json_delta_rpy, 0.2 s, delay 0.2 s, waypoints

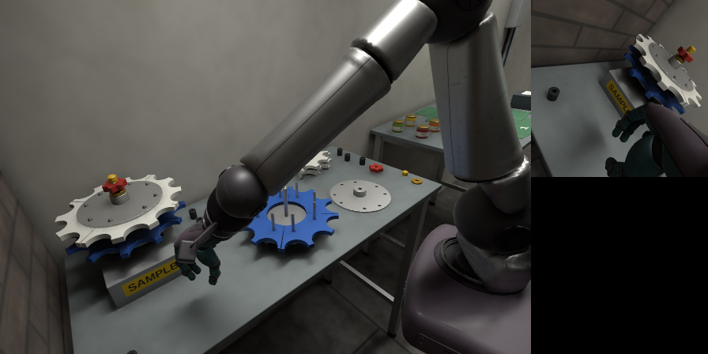R 471 310 957, 0 -1 -100, 98 18 -1, 30, tips 15 25 124, 24 69 125, 6 70 125, -10 40 66, -22 39 59. Base. Camera 112 516 1374, 57 -67 -48, -79 -61 -8

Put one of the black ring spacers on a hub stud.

{"arm": {"position": {"x": 32.2, "y": 145.6, "z": -35.0}, "rotation": {"roll": 0.4, "pitch": 0.0, "yaw": 9.8}, "grip": 0.33, "thumb": {"thumb_x": -0.1, "thumb_y": -1.3, "thumb_z": 0.1}, "index": {"index_x": 0.0, "index_y": 0.7, "index_z": 0.1}, "middle": {"middle_x": 0.0, "middle_y": 0.5, "middle_z": 0.1}, "ring": {"ring_x": 0.0, "ring_y": 0.1, "ring_z": 0.5}, "little": {"little_x": 0.2, "little_y": 0.0, "little_z": -0.1}}, "base": {"forward": -0.6, "left": -0.4, "turn_left": 0.0}}
